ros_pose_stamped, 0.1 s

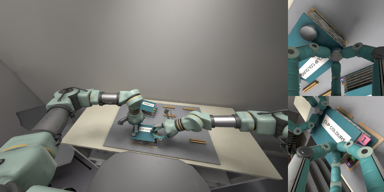R 396 -3 88, 0 77 -64, 0 -64 -77, 5, tips 0 -11 147, 9 5 146, -9 5 147. L 426 109 80, 0 0 -100, 26 96 0, 23, tips 0 19 132, 17 -10 132, -17 -10 132. Base. Camera 109 12 625, 74 11 -67, 15 -99 0
right_pose: {position: {x: 0.3965, y: -0.0031, z: 0.0884}, orientation: {x: -0.905, y: 0.000, z: -0.001, w: 0.425}}
right_gripper: {position: 0.0051}
right_thumb: {thumb_x: 0.0000, thumb_y: -0.0107, thumb_z: 0.1465}
right_index: {index_x: 0.0089, index_y: 0.0053, index_z: 0.1464}
right_middle: {middle_x: -0.0092, middle_y: 0.0052, middle_z: 0.1467}
left_pose: {position: {x: 0.4259, y: 0.1091, z: 0.0799}, orientation: {x: -0.133, y: -0.991, z: -0.001, w: 0.000}}
left_gripper: {position: 0.0227}
left_thumb: {thumb_x: 0.0000, thumb_y: 0.0189, thumb_z: 0.1321}
left_index: {index_x: 0.0169, index_y: -0.0096, index_z: 0.1322}
left_middle: {middle_x: -0.0172, middle_y: -0.0097, middle_z: 0.1324}
base: {forward: 0.0000, left: 0.0000, turn_left: 0.000}

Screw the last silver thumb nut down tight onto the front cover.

right_pose: {position: {x: 0.3965, y: -0.0033, z: 0.0862}, orientation: {x: -0.906, y: 0.000, z: 0.000, w: 0.424}}
right_gripper: {position: 0.0097}
right_thumb: {thumb_x: 0.0000, thumb_y: -0.0103, thumb_z: 0.1467}
right_index: {index_x: 0.0103, index_y: 0.0078, index_z: 0.1478}
right_middle: {middle_x: -0.0117, middle_y: 0.0098, middle_z: 0.1481}
left_pose: {position: {x: 0.4267, y: 0.1092, z: 0.0795}, orientation: {x: -0.119, y: -0.993, z: -0.001, w: 0.000}}
left_gripper: {position: 0.0159}
left_thumb: {thumb_x: 0.0000, thumb_y: 0.0162, thumb_z: 0.1321}
left_index: {index_x: 0.0129, index_y: -0.0076, index_z: 0.1322}
left_middle: {middle_x: -0.0132, middle_y: -0.0077, middle_z: 0.1324}
base: {forward: 0.0001, left: 0.0000, turn_left: 0.000}
